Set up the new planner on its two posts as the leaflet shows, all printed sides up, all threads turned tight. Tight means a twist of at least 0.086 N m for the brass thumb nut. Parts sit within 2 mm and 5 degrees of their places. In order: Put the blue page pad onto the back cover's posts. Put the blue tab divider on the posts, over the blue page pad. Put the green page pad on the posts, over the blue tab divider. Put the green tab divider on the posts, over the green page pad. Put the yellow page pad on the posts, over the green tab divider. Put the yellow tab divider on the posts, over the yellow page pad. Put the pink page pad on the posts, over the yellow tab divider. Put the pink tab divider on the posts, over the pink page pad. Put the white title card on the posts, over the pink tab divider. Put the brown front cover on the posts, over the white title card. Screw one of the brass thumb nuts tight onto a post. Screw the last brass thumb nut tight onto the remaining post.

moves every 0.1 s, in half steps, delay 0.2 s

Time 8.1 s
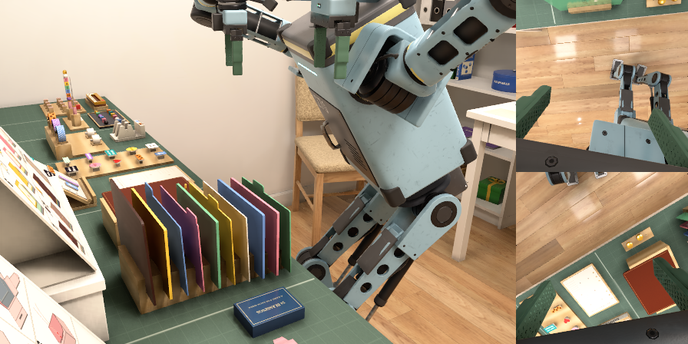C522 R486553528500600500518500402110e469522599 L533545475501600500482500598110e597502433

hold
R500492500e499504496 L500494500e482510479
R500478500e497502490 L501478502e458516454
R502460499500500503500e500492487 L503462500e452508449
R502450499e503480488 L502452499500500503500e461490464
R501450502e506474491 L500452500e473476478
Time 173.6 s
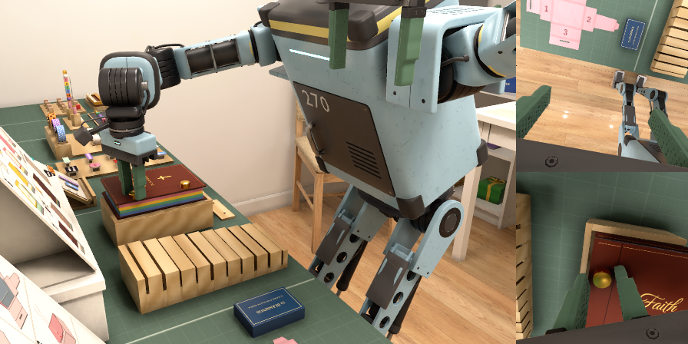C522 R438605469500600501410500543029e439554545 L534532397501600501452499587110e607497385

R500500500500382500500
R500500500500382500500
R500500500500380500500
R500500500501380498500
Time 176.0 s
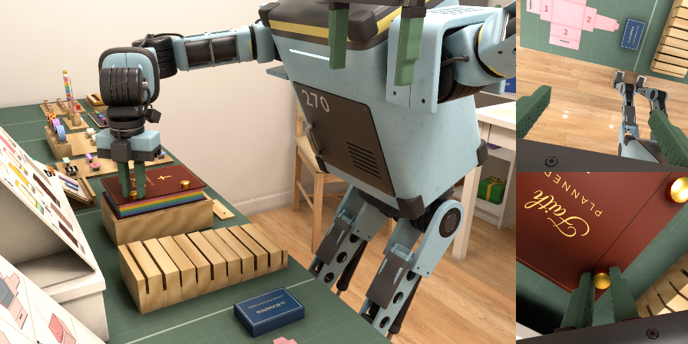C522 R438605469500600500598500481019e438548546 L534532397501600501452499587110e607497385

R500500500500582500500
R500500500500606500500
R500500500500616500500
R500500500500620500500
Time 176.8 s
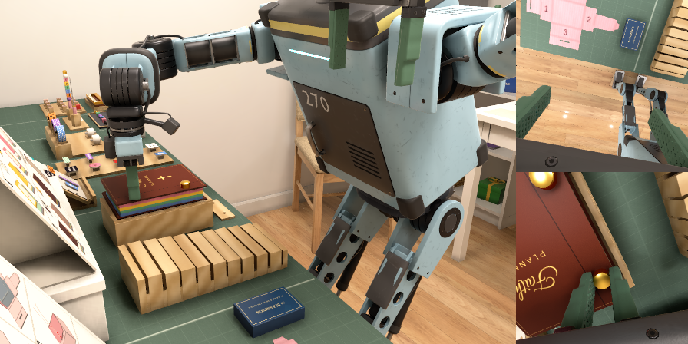C522 R438605469500600500505500400019e438550546 L534532397501600501452499587110e607497385

R500500500500620500500
R500500500500620500500
R500500500500620500500
R500500500500618500500
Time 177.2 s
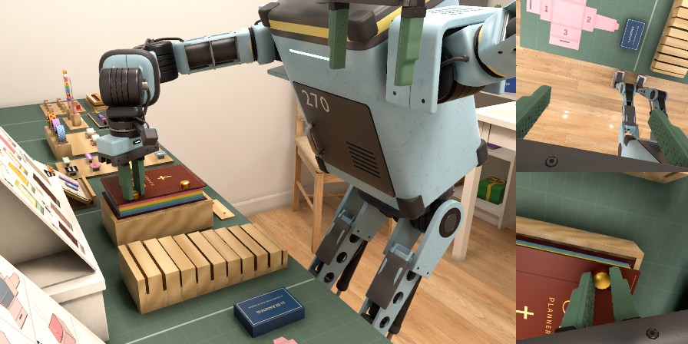C522 R438605469500600500426500433019e439552545 L534532397501600501452499587110e607497385

R500498500500618500500
R500498500500620500500
R502498501500620500500
R502498501500620500500
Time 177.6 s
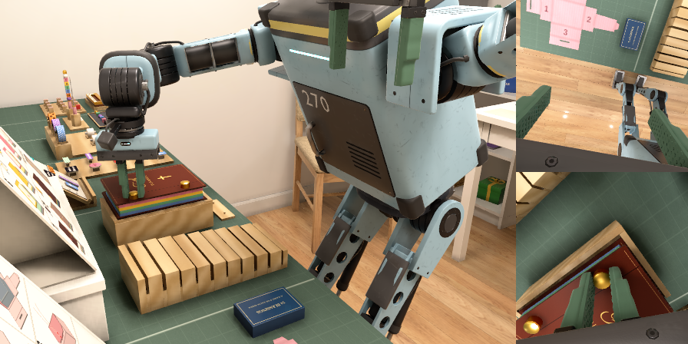C522 R438605469500600500401500514019e439554545 L534532397501600501452499587110e607497385

R502500501500620500500
R500498500501620498500
R500498500501620498500
R500498500500620500500e501506498
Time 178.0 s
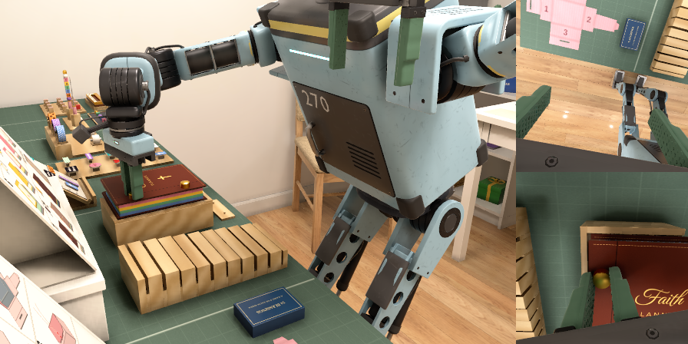C522 R438605469500600500448500586019e440557545 L534532397501600501452499587110e607497385

R500498500502620501500
R500498500502620501500
R500498500500620500500
R502498501500616500500
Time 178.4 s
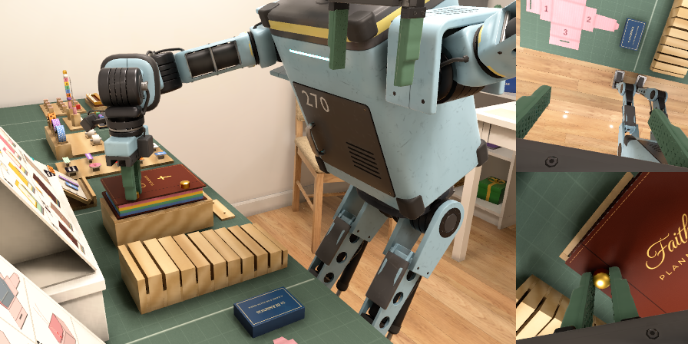C522 R438605469500600501533499594018e440559545 L534532397501600501452499587110e607497385

R502498501500596500500
R502498501500570500510
R500500500500538500500
R500500500500514500500
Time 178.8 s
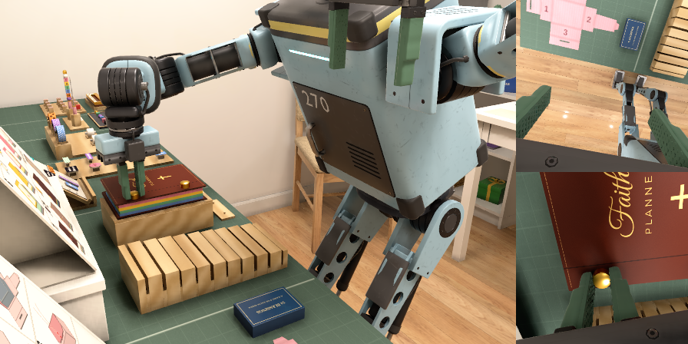C522 R438605469500600500591500541027e441562544 L534532397501600501452499587110e607497385

hold
R500500500500496500500
R500500500500478500500
R500500500500456500500
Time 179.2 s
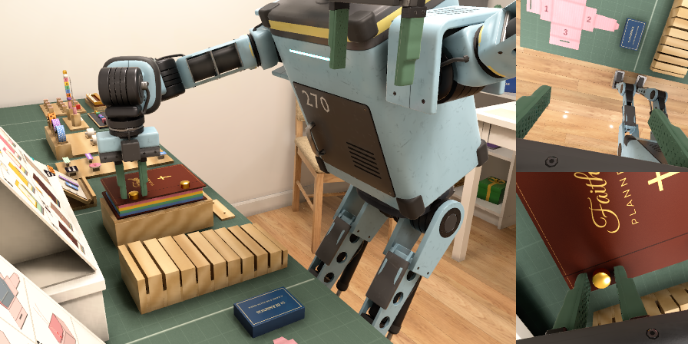C522 R438605469500600500594500535028e441562544 L534532397501600501452499587110e607497385

R500500500500426500500
R500500500500402500500
R500500500500392500500
R500500500500390500500
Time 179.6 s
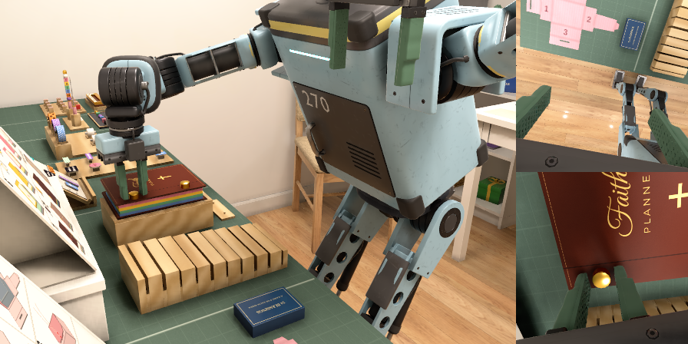C522 R438605469500600500571500570028e441560545 L534532397501600501452499587110e607497385

R500500500500390500500
R500500500500390500500
R500500500500388500500
R500500500500388500500
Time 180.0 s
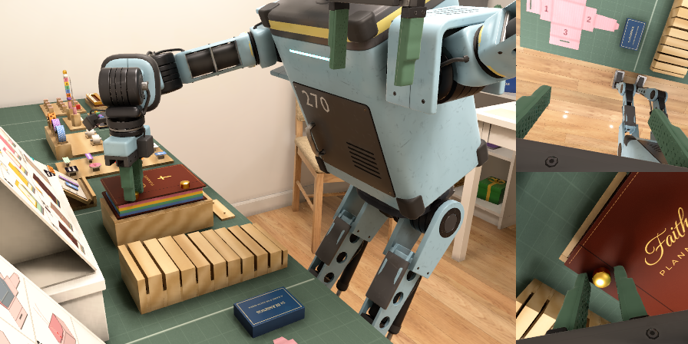C522 R438605469500600501488499599028e440557545 L534532397501600501452499587110e607497385

R500500500500388500500
R500500500498394499500
R500500500498414499500
R500500500500440500500
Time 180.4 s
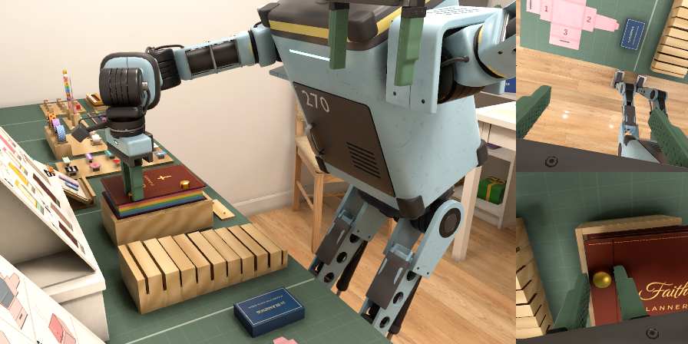C522 R438605469500600500425500567028e439555545 L534532397501600501452499587110e607497385

R500500500500468500500
hold
hold
hold
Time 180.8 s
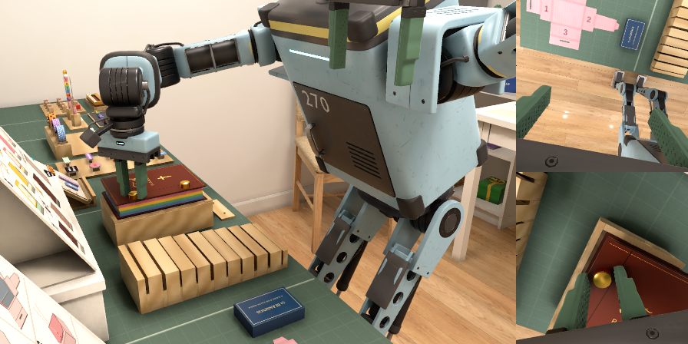C522 R438605469500600500406500534028e439554545 L534532397501600501452499587110e607497385

R498500499500500500472
hold
hold
hold
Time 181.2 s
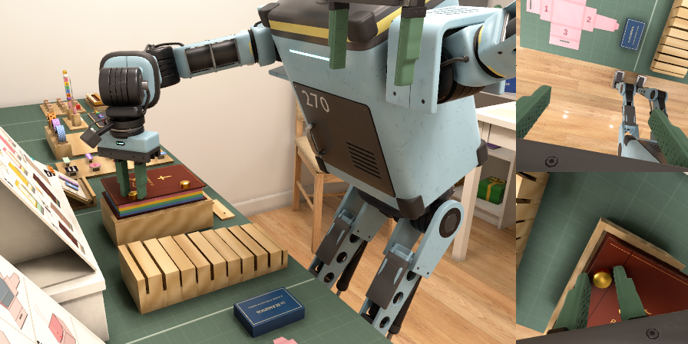C522 R438605469500600500406500534019e439554545 L534532397501600501452499587110e607497385

R498500499500504500500
R498500499500522500500
R498500499500544500500
R500500500502574501500
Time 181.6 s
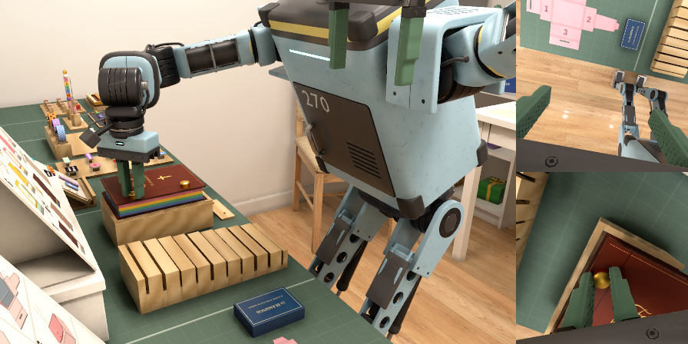C522 R438605469500600500410500544018e439554545 L534532397501600501452499587110e607497385

R500500500502598501500
R500500500500610500500
R500500500500614500500
R500500500500614500500
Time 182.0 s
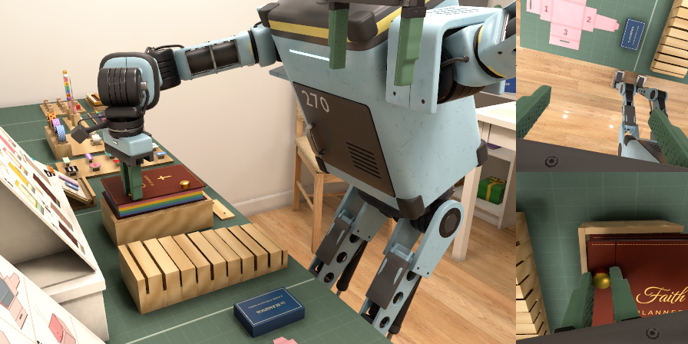C522 R438605468500600500451500587020e440556545 L534532397501600501452499587110e607497385

R501500498500614500500e503504499
R501500498500612500500
R501500498500614500500
R501500498500614500500
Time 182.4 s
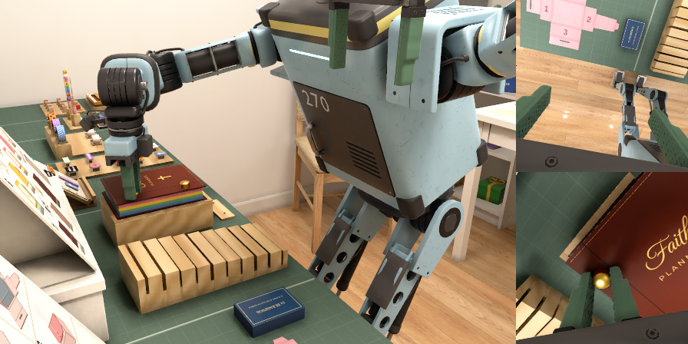C522 R438605469500600500540500591020e440558545 L534532397501600501452499587110e607496385

R498500499502610501500
R498500499502588501500
R498500499500562500500
R498500499500534500500
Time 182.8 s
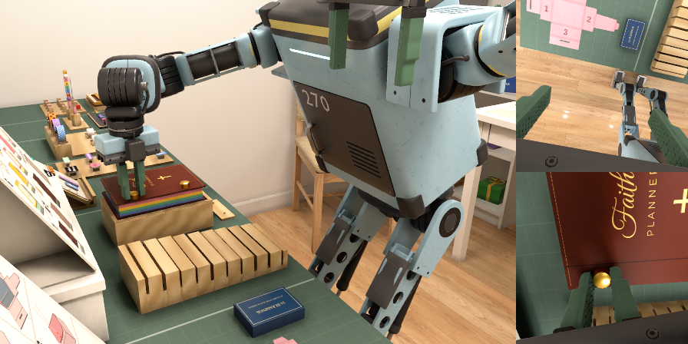C522 R438605469500600501590499543020e441561544 L534532397501600501452499587110e607496385

hold
hold
R498500499499500502515
hold
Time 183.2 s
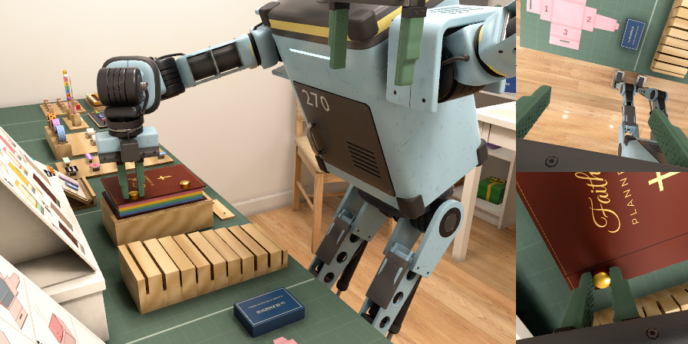C522 R438605469501600501594499535019e441561544 L534532397501600501452499587110e607496385

hold
hold
R500498500500500500516
R500494500
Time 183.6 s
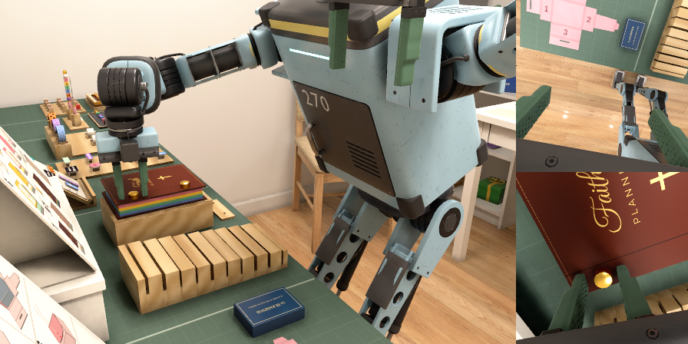C522 R438605468500600501594500534041e441561544 L534532397501600501452499587110e607496385

R501484498
R503460499
R502438501
R502420508e485440506
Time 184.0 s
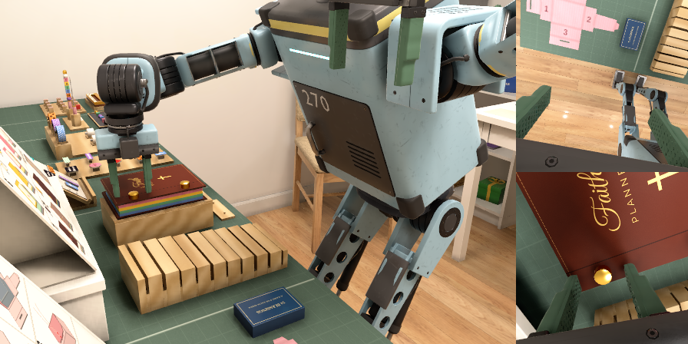C522 R438599468500600500594500534050e441560544 L534532397501600501452499587110e607496385

R503410520e480410521
R505408546e480394548
R508414573e485392576
R511436600e493416601
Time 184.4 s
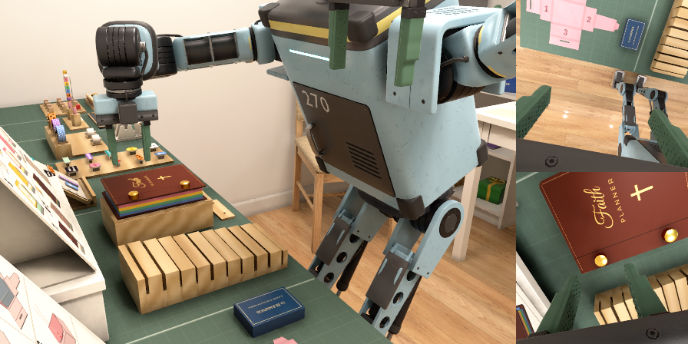C522 R439580475499600500594500534050e437543548 L534531397501600501452499587110e607497385

R513462617e501444619
R513480621e509468621
R515494618e515494618
R513500601e519506599
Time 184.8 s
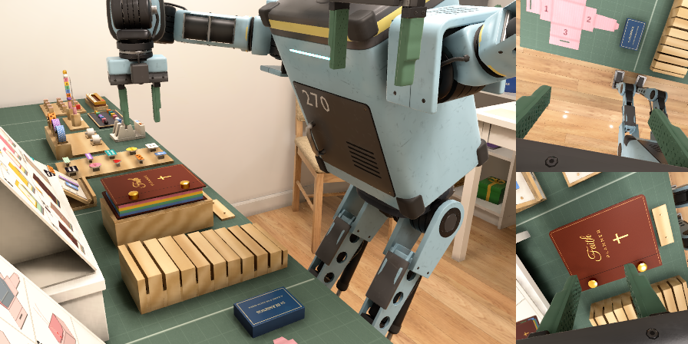C522 R441572496499600500594500534050e437529572 L534532397501600501452499587110e607497385

R509502580e519506577
R506502551
R503502524
R501500507
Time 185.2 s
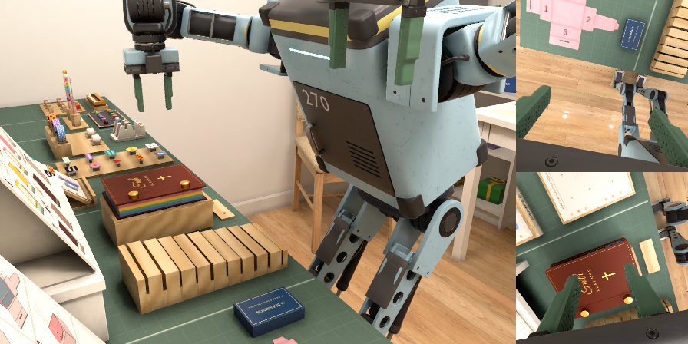C522 R443572513500600500594500534050e441530589 L534532397501600501452499587110e607497385

hold
hold
hold
hold
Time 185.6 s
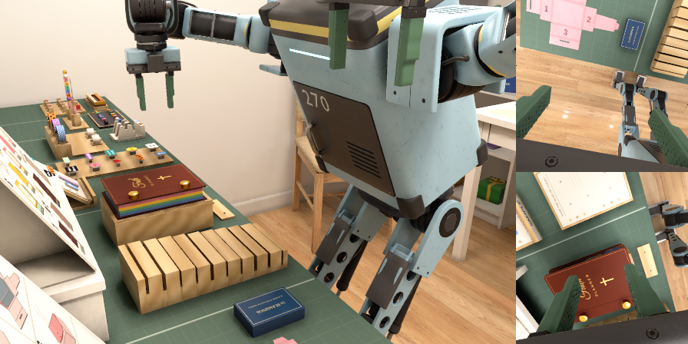C522 R443572514500600500594500534050e441530590 L534532397501600501452499587110e607496385

hold
hold
hold
hold
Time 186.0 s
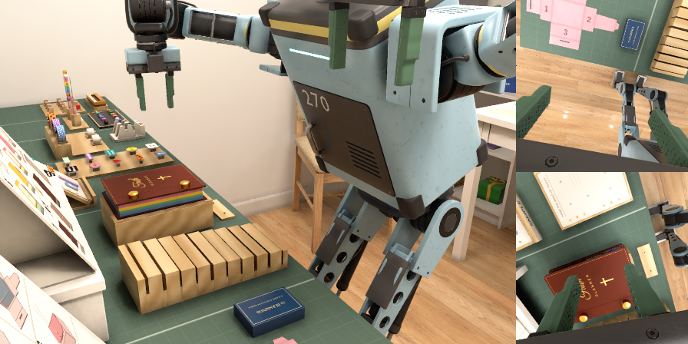C522 R443572514500600500594500534050e441530590 L534532397501600501452499587110e607496385

hold
hold
hold
hold
